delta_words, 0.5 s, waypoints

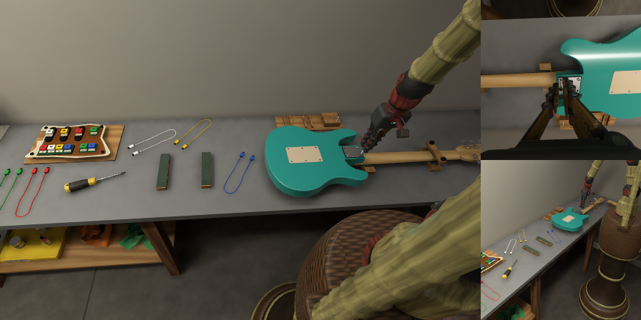R 470 686 621, -1 99 10, -100 0 -9, 8. Base. Camera 832, 2 78 62, 100 -3 0

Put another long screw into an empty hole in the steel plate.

R down 9 tipaway 0 close 8 B501500500
